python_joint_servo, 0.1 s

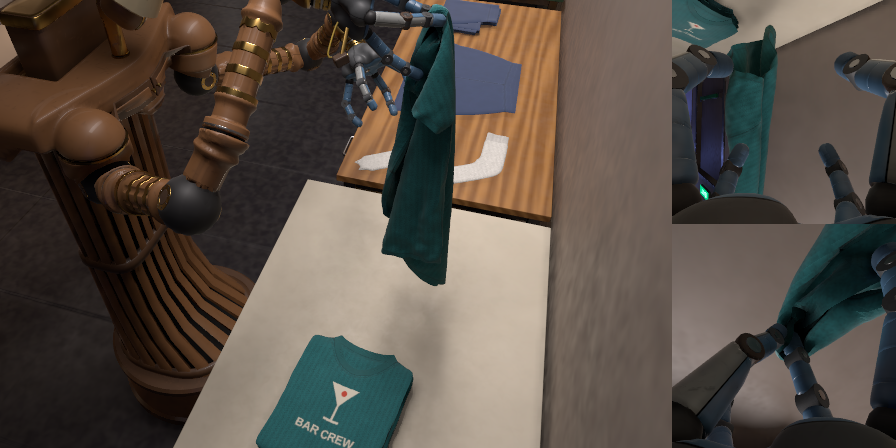R joints 34 112 -43 94 52 -84 -44, 789 -105 1670, 97 16 -17, -16 99 0, 0, tips 0 -8 182, 116 0 177, 4 6 182, -116 0 177. L joints 64 73 -50 127 88 -78 -33, 652 212 1250, 57 -59 -57, 21 78 -59, 140, tips 0 80 179, 79 0 179, 0 -80 179, -80 0 179. Torso joints 262. Base. Camera 888 -1068 2131, -19 67 -72, 96 28 0
right.servo_j([0.585, 1.948, -0.748, 1.635, 0.899, -1.463, -0.761])
right.gripper.move(0.000)
right.move_thumb(0.000, -0.008, 0.182)
right.move_index(0.116, 0.000, 0.177)
right.move_middle(0.004, 0.006, 0.182)
right.move_ring(-0.116, 0.000, 0.177)
left.servo_j([1.119, 1.270, -0.874, 2.214, 1.528, -1.359, -0.579])
left.gripper.move(0.140)
left.move_thumb(0.000, 0.080, 0.179)
left.move_index(0.079, 0.000, 0.179)
left.move_middle(0.000, -0.080, 0.179)
left.move_ring(-0.080, 0.000, 0.179)
torso.move(0.262)
base.move(0.000, 0.000, 0.000)

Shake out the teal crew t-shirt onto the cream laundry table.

right.servo_j([0.589, 1.947, -0.745, 1.638, 0.900, -1.463, -0.762])
right.move_thumb(0.000, 0.025, 0.159)
right.move_index(0.116, 0.000, 0.176)
right.move_middle(0.000, -0.039, 0.150)
left.servo_j([1.117, 1.270, -0.875, 2.214, 1.527, -1.358, -0.578])
left.move_index(0.080, 0.000, 0.179)
